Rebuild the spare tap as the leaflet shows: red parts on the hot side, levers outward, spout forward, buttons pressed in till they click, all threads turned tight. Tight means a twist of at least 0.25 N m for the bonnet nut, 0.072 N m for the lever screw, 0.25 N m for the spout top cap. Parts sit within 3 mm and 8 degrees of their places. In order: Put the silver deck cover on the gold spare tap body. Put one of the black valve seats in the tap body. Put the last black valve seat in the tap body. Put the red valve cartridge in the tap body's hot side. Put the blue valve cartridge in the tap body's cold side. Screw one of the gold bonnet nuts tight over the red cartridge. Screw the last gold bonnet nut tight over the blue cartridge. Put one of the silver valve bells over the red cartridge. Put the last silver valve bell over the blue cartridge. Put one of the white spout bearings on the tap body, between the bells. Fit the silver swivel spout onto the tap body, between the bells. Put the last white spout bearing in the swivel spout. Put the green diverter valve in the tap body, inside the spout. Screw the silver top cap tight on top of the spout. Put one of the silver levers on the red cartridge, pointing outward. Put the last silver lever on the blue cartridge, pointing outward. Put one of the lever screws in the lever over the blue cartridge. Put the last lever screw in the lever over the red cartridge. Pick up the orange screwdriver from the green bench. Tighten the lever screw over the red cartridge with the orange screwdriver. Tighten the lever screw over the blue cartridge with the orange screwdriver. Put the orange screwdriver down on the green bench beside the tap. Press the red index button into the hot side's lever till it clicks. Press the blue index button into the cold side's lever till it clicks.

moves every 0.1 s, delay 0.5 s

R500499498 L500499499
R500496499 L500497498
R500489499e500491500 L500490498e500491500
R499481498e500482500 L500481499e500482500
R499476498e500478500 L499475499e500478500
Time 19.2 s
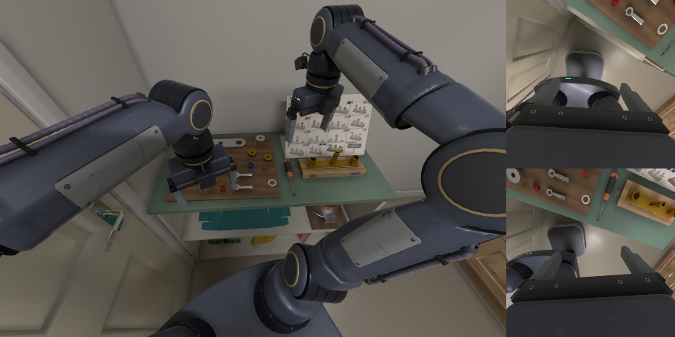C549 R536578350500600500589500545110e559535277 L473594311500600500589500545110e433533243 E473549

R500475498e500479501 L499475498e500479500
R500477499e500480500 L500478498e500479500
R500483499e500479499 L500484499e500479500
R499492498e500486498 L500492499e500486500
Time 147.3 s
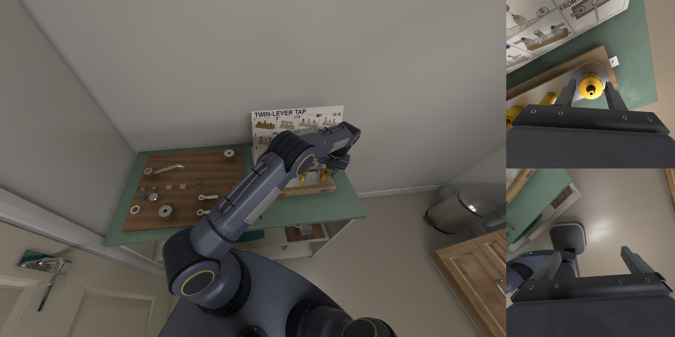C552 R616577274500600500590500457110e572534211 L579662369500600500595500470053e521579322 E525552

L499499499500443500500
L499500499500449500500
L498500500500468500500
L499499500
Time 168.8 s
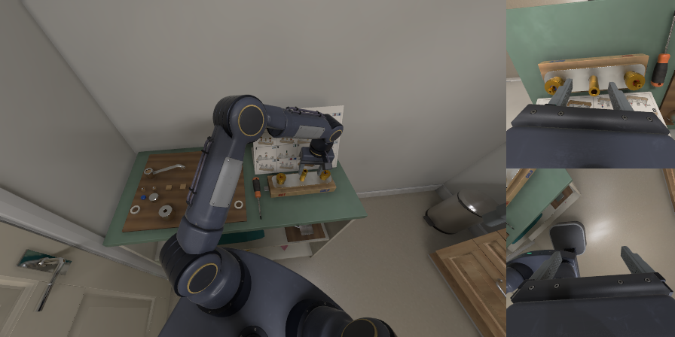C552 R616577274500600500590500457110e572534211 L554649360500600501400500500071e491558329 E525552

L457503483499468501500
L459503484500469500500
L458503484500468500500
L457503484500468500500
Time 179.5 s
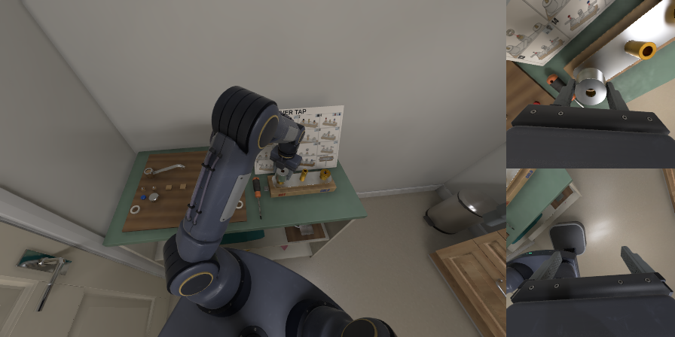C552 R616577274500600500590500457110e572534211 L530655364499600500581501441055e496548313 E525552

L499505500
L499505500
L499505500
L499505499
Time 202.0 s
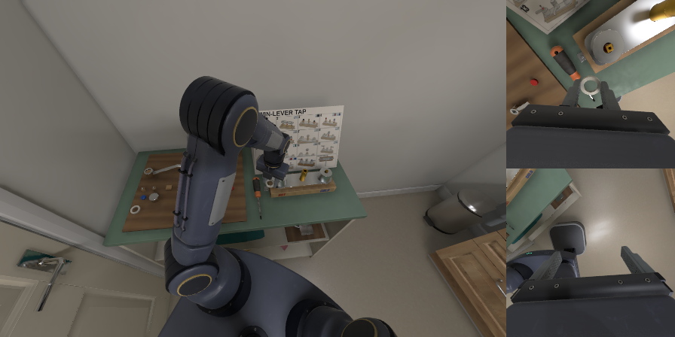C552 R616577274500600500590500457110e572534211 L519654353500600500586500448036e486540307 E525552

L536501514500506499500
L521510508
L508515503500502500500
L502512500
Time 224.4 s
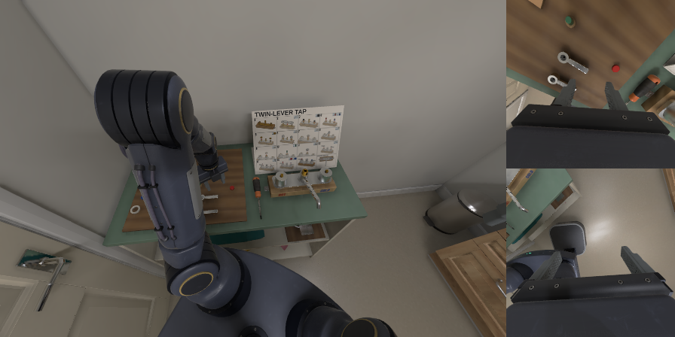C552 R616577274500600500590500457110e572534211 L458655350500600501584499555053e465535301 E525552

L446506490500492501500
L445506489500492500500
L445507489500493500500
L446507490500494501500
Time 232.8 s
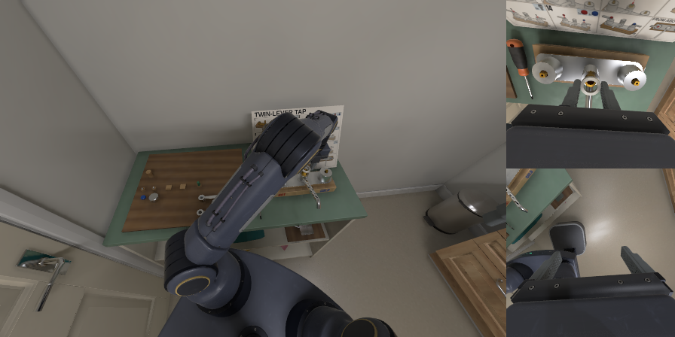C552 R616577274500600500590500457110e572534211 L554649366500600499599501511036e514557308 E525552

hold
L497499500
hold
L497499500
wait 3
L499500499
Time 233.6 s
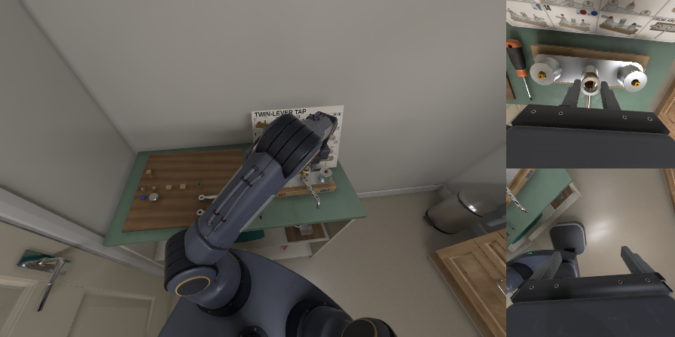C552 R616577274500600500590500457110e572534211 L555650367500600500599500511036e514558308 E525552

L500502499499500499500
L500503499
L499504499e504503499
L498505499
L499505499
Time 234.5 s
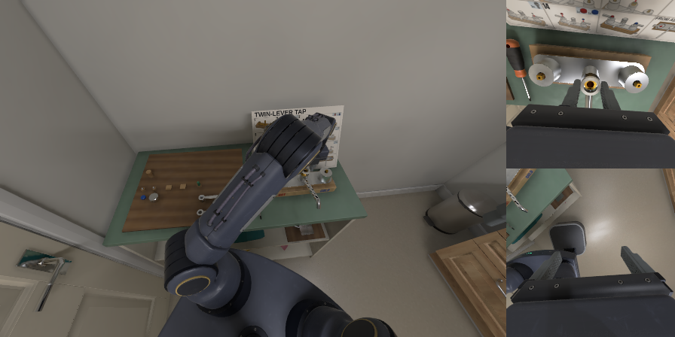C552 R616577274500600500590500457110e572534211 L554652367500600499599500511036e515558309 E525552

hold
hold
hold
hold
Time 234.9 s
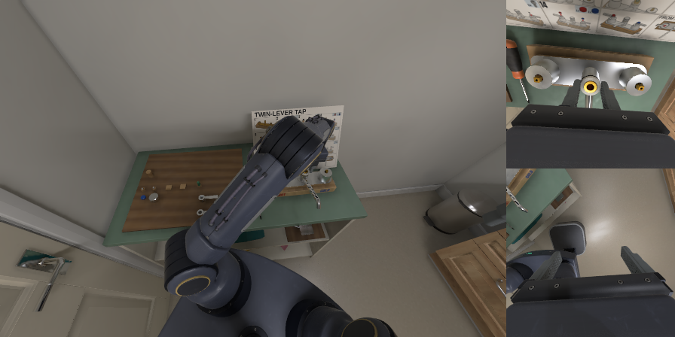C552 R616577274500600500590500457110e572534211 L554654367500600499599500511036e516559309 E525552

hold
hold
hold
L500499499
hold
hold
L500500499
hold
hold
L499500499500501500512
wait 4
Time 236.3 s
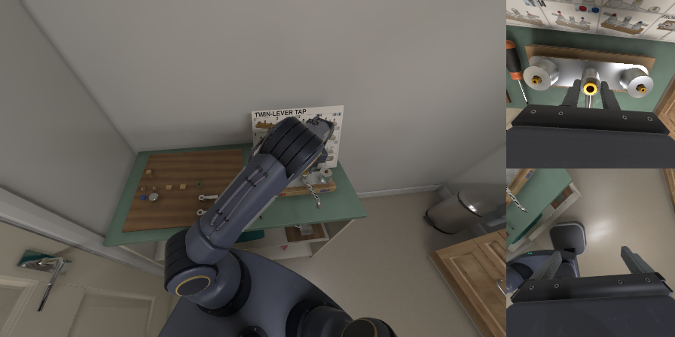C552 R616577274500600500590500457110e572534211 L555656367500600499599500511036e516560309 E525552

hold
L499498499
L499491499
L499481499
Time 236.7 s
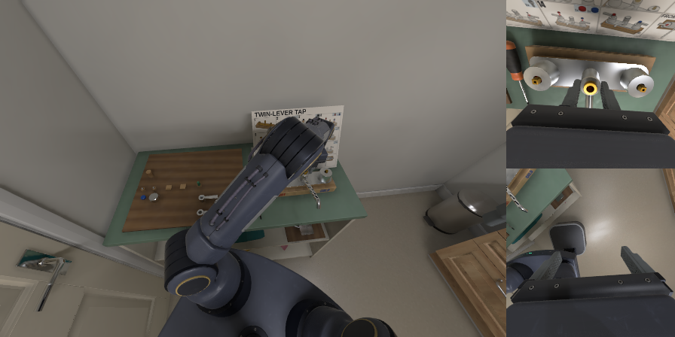C552 R616577274500600500590500457110e572534211 L554656367500600499599500510039e516560309 E525552

L498468500
L498461500
L495467500
L489479499500499500500
L474490500
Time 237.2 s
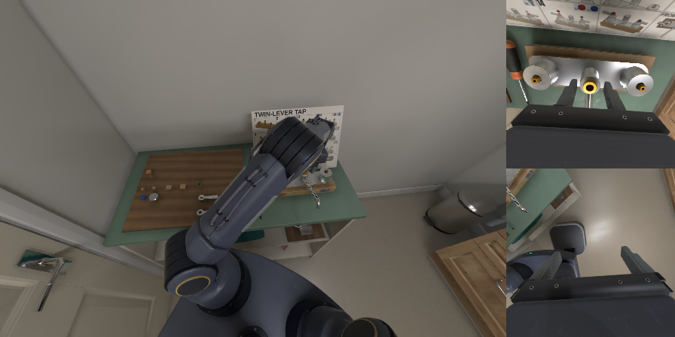C552 R616577274500600500590500457110e572534211 L555655366500600499599500510048e516560309 E525552

L457498499500499500479
L447505499500498500500
L443508499500498500500
L442510499500498500500e476486498
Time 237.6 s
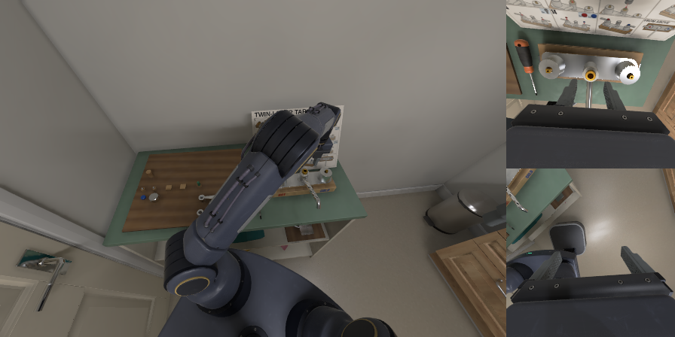C552 R616577274500600500590500457110e572534211 L554641366500600499599500510048e512555307 E525552

L443510498500497500500
L443510498500497500500
L444510499500497501500
L443511499500497501500
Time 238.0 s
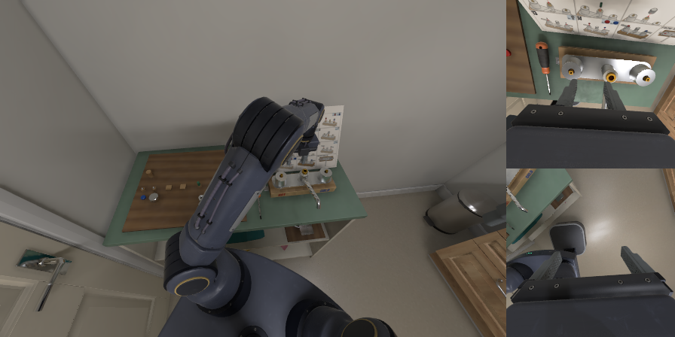C552 R616577274500600500590500457110e572534211 L539639366500600499599500512048e503547305 E525552

L444510499500498500500
L443510499501497500500
L442511498
L444511498500497501500
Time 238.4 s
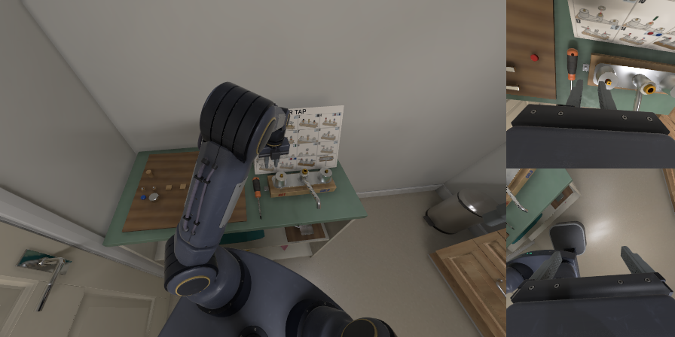C552 R616577274500600500590500457110e572534211 L514644366501600499599499516027e492542305 E525552

L443510499500497501500
L444510499500497500500
L444510499500498500500
L443512498500498500500e480506512
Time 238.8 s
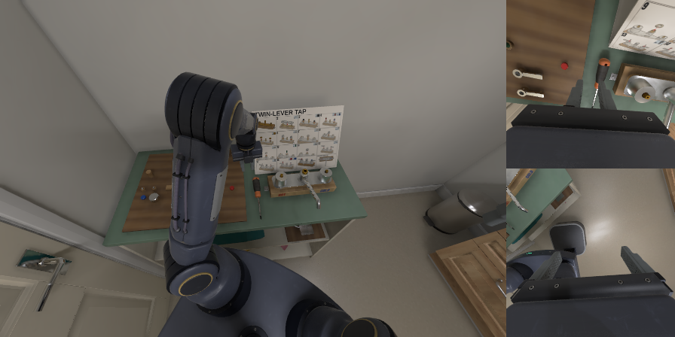C552 R616577274500600500590500457110e572534211 L490649366501600500598499520027e480539307 E525552

L445513498500498500500
L451514499500498501500
L459514499501498501500
L474515499
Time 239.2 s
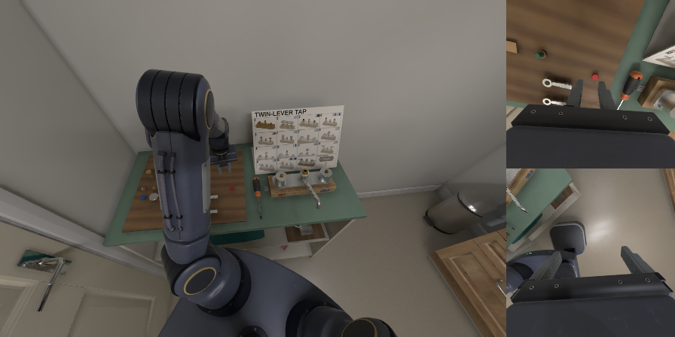C552 R616577274500600500590500457110e572534211 L469653366500600500597500523027e469539311 E525552

L488514499
L497510499
L499505499
L500501499
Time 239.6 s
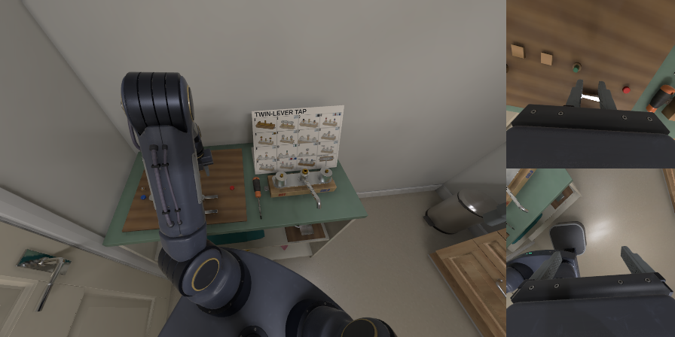C552 R616577274500600500590500457110e572534211 L443659366500600500596500527027e461542317 E525552

hold
hold
hold
L500503499
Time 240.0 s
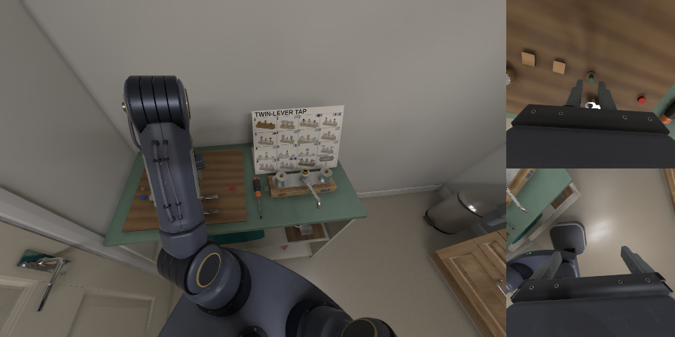C552 R616577274500600500590500457110e572534211 L436665365500600500596500528027e457545321 E525552

L501507498
L501511498499500500500
L501512499
L500510500
L500507499
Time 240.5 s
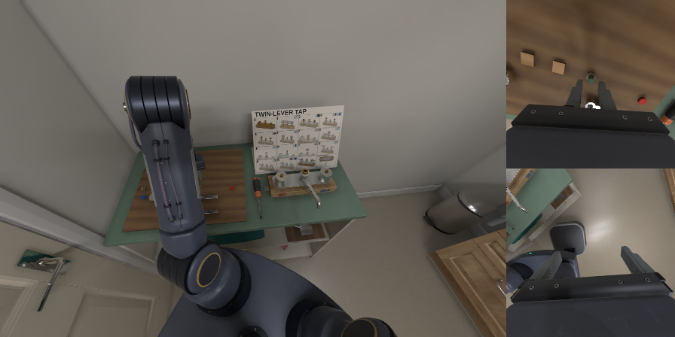C552 R616577274500600500590500457110e572534211 L436666366500600500596500528027e457545322 E525552

L500503499
hold
hold
L500500499500500500473
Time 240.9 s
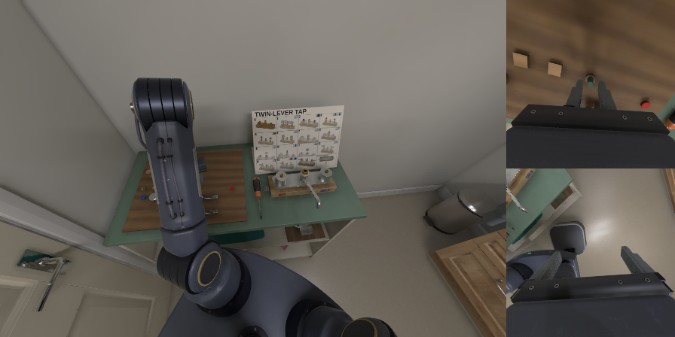C552 R616577274500600500590500457110e572534211 L436671365500600499596500528027e458548325 E525552

hold
hold
hold
hold
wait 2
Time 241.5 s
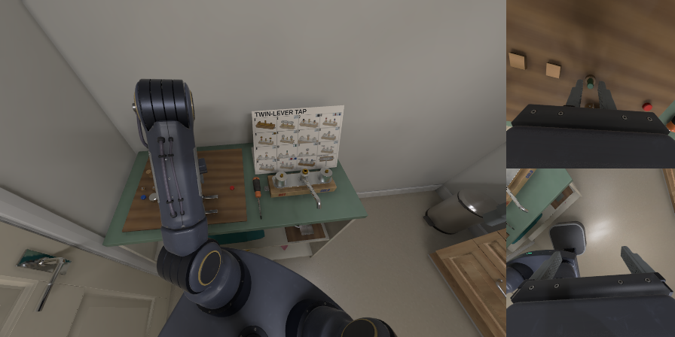C552 R616577274500600500590500457110e572534211 L436672365500600499596500528027e458549326 E525552

hold
L500492499
L501485499
L511482499501502500500
L523482499500505500500
L537482500500508500500
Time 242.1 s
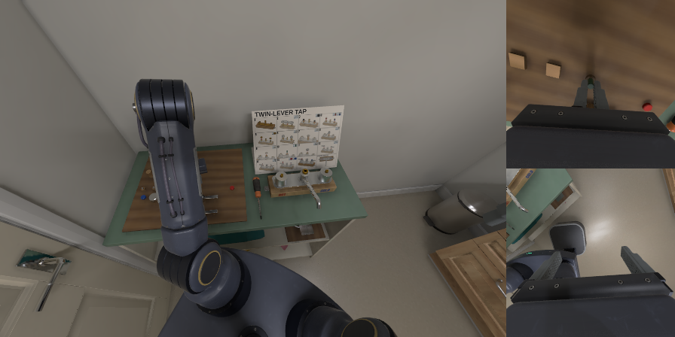C552 R616577274500600500590500457110e572534211 L436672365500600499596500528010e458549326 E525552

L547483500500510500500
L551485500500512500500
L553486500500513500500
L553488499500513499500e522495490
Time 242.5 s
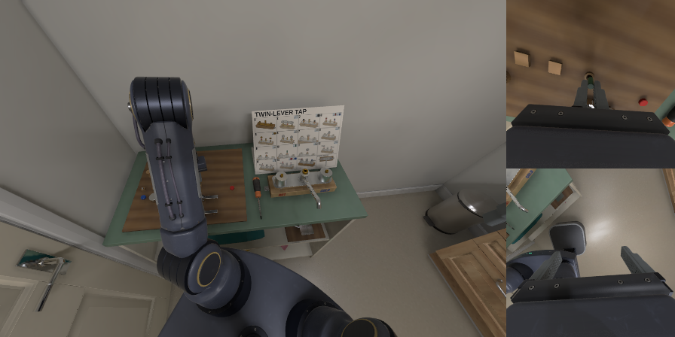C552 R616577274500600500590500457110e572534211 L438667365500600500596500527010e459546323 E525552

L552488500500514499500
L552487500500515500500
L553487500500516500500
L552488500500516500500
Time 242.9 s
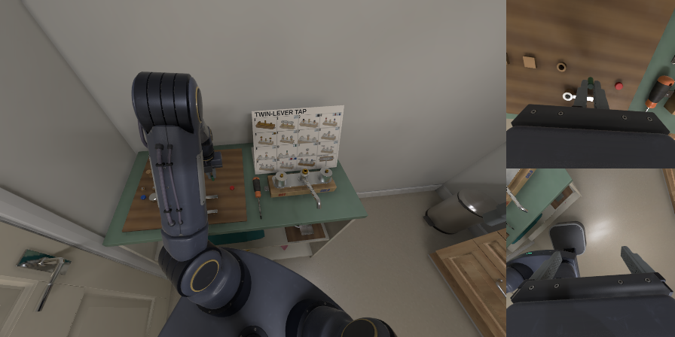C552 R616577274500600500590500457110e572534211 L457660366500600500599500512010e466541316 E525552

L553487500500516500500
L552487500500516499500
L552487500500516499500
L553487500500516500500
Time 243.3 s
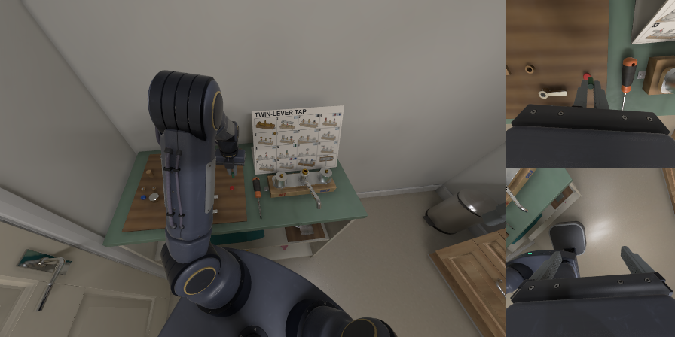C552 R616577274500600500590500457110e572534211 L480655366500600500600500491010e475540312 E525552

L553488500500515500500
L553488500500514499500
L552488500500514499500e525512501
L551488500500513500500
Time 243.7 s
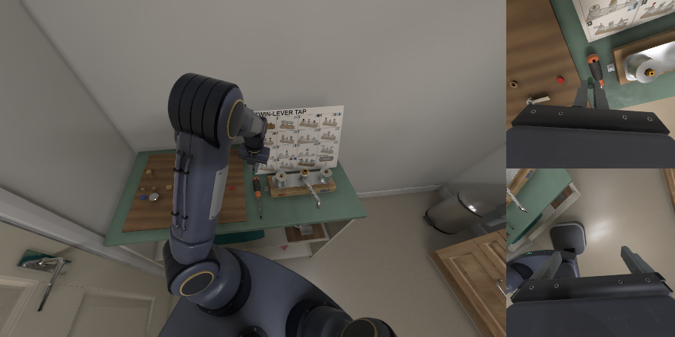C552 R616577274500600500590500457110e572534211 L503650366499600500595501468010e482541310 E525552

L551490500500511500500
L546493501500509499500
L537498500500507499500
L523504500500505499500
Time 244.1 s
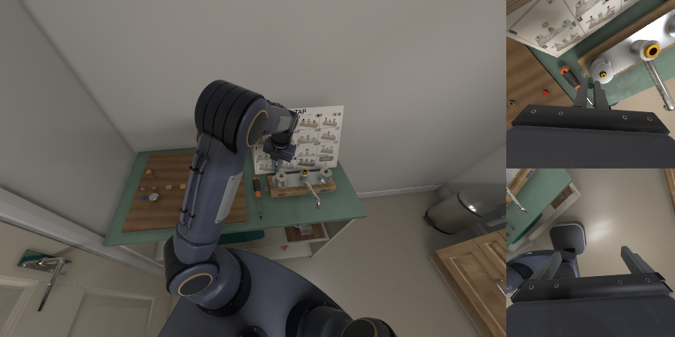C552 R616577274500600500590500457110e572534211 L523645366499600500586501450010e491544310 E525552

L510508500
L502507500
L500504500
hold
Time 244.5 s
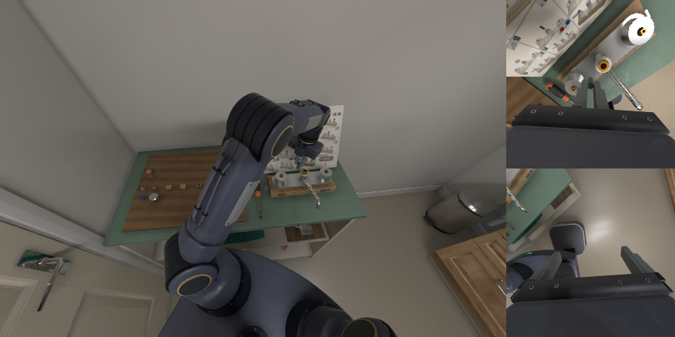C552 R616577274500600500590500457110e572534211 L545641366499600500576501435010e502550311 E525552

hold
hold
L498500499
L498501499500501501500
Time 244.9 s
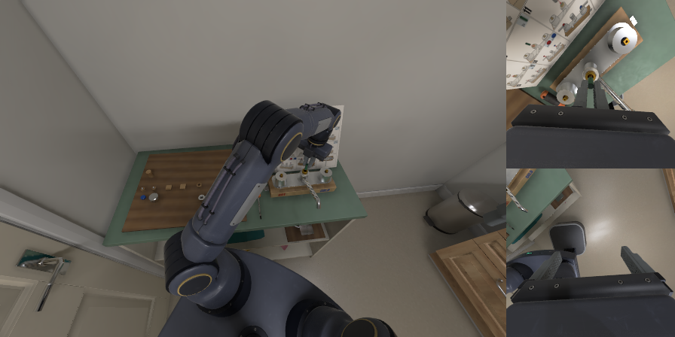C552 R616577274500600500590500457110e572534211 L554643367500600500572500430010e506554312 E525552

L498502499
L498504499
L498505499
L498505499
L499505499
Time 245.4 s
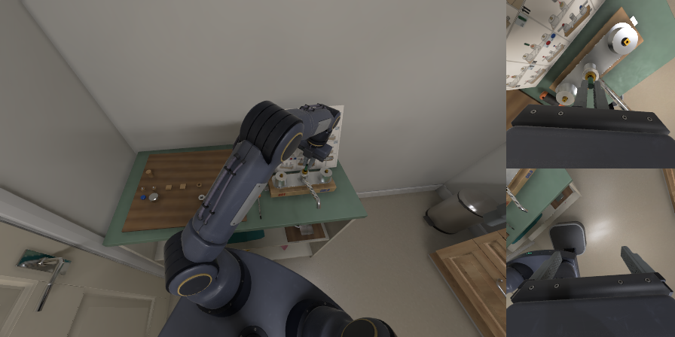C552 R616577274500600500590500457110e572534211 L554644367500600500572500430010e507554312 E525552

L498505499
L498505499
L498505499
L498506499
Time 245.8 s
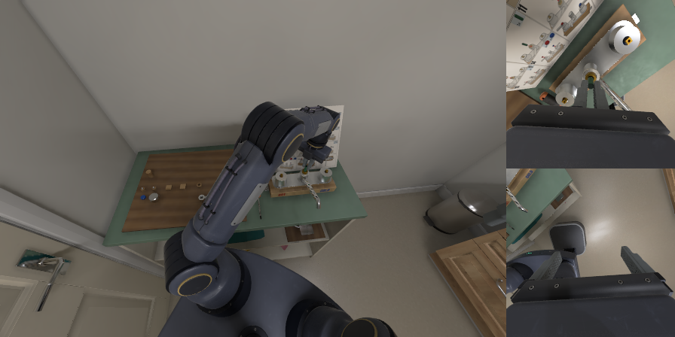C552 R616577274500600500590500457110e572534211 L554646366499600500571501430010e507555313 E525552

L498506499
L498505499
L498505499
L498506499
